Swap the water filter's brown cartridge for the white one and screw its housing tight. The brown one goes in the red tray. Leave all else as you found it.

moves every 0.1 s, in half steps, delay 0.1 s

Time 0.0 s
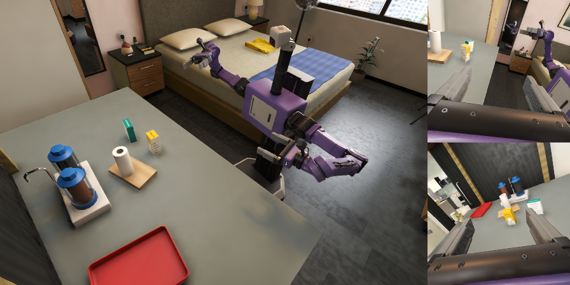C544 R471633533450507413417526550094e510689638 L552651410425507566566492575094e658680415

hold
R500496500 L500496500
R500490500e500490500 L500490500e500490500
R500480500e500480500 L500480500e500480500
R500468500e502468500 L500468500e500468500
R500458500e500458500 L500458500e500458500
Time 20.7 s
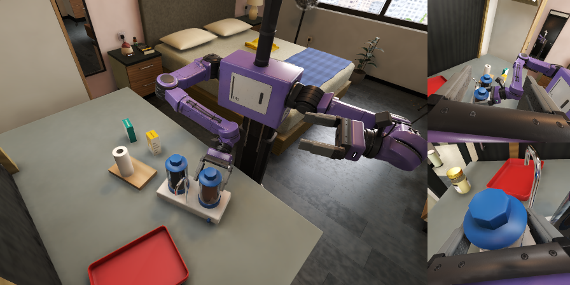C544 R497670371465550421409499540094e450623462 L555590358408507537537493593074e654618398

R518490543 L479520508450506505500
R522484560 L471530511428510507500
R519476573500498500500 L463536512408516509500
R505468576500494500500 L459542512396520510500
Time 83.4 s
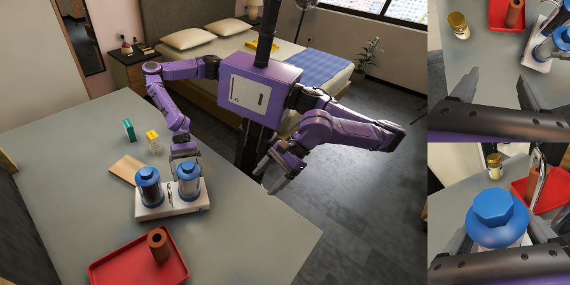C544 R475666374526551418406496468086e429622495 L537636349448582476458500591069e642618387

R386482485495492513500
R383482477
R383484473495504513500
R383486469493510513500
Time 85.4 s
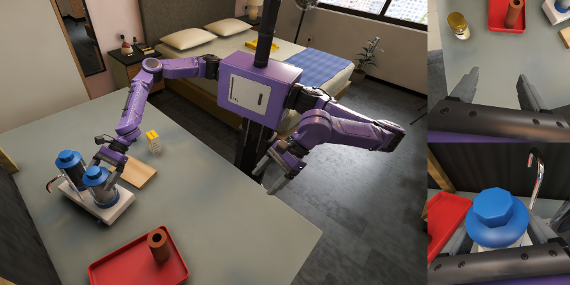C544 R392666367450549429416494554086e431619488 L537636349448582476458500591069e642618387

R429482515501538512500
R431486511501534512500
R438490506503530510500
R450490505505524510500
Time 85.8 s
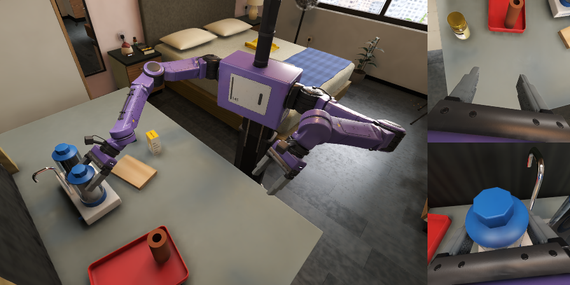C544 R381667368437548439428494569086e434621482 L537636349448582476458500591069e642618387

R464490501505518510500
R476490504505512510500
R488490503
R498494504
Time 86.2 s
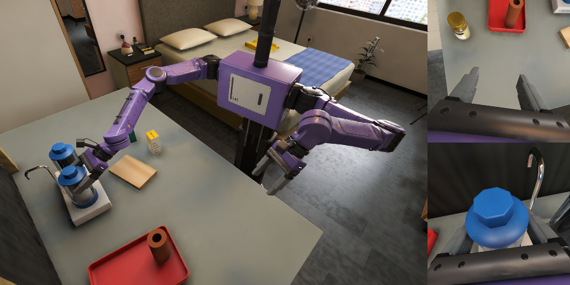C544 R374668368432548444435495576086e437623477 L537636349448582476458500591069e642618387

R502496504507502507500
R506496501
R506494501507500505500
R508494501504500504500
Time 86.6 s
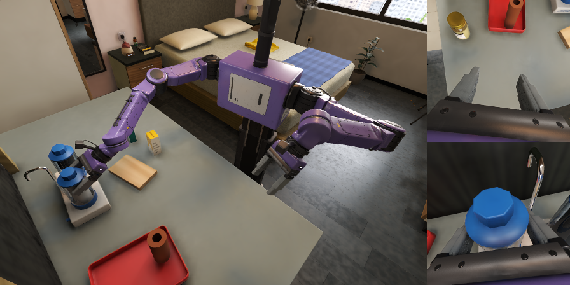C544 R373670368432548445435495576086e438624476 L537636349448582476458500591069e642618387

hold
hold
hold
R506502501500500496510
hold
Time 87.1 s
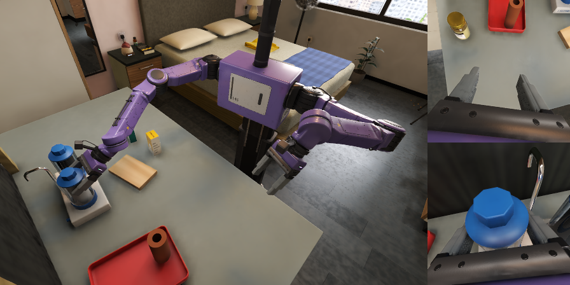C544 R373670367432549445435495576094e438624475 L537636349448582476458500591069e642618387

hold
R507506505
R509506509502500498500
R522500520504498496500
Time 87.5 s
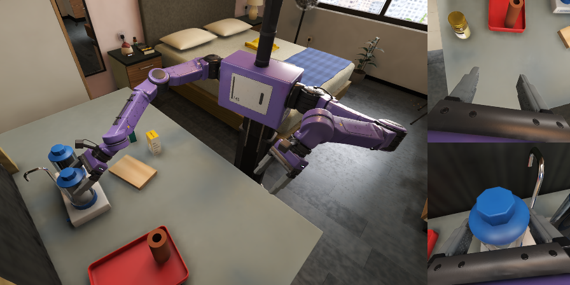C544 R375670368433550445435496576094e438624476 L538636350448582475458500591069e642618387

R537492531503498494500
R552484543505498491500
R561482551505498491500
R566476556507498489500
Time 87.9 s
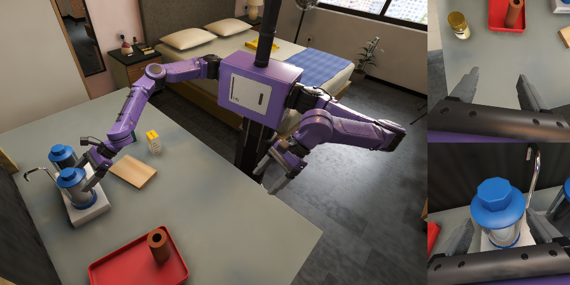C544 R381668373436553445434497575094e433619485 L538636350448582476458500591069e642618387

R570472560507496489500
R576462563507496489500
R581454567507498489500
R580450565507498489500
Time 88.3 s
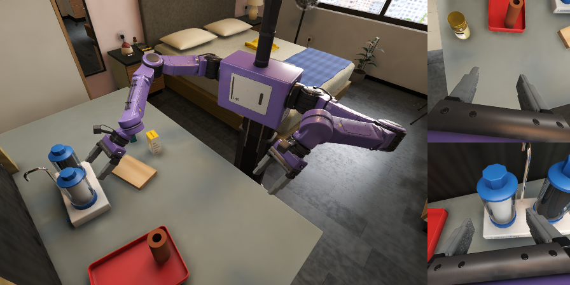C544 R396662385440559446432499573094e429611497 L537636350448582476458500591069e642618387

R574454561507498489500
R557464547505498491500
R539476532
R522488518
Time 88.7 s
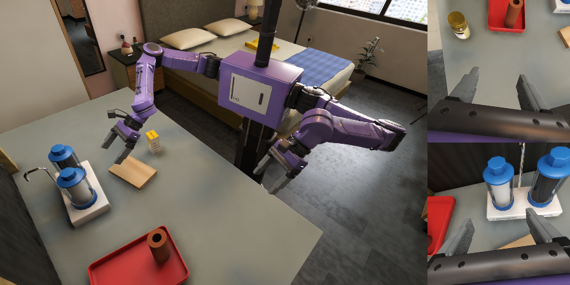C544 R406655394444563447431500573094e429606506 L538636350448582476458500591069e642618387

R509496507502500498500
hold
hold
hold
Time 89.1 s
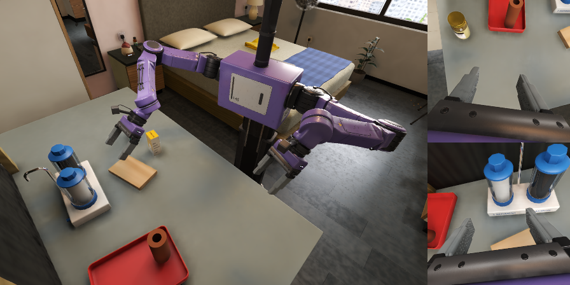C544 R408654395444564447431500573094e429606506 L537636350448582476458500591069e642618387

hold
hold
hold
hold
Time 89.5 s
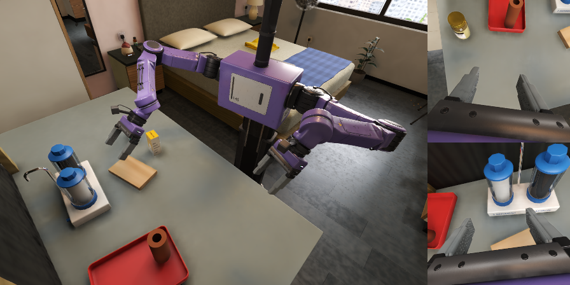C544 R408654395444564447431500573094e429606506 L537636350448582476458500591069e642618387

hold
hold
hold
hold
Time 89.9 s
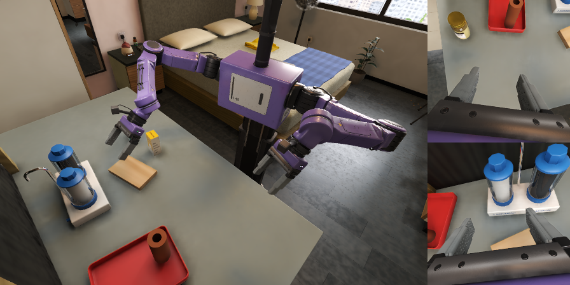C544 R408654395444564447431500573094e429606506 L537636350448582476458500591069e642618387

done
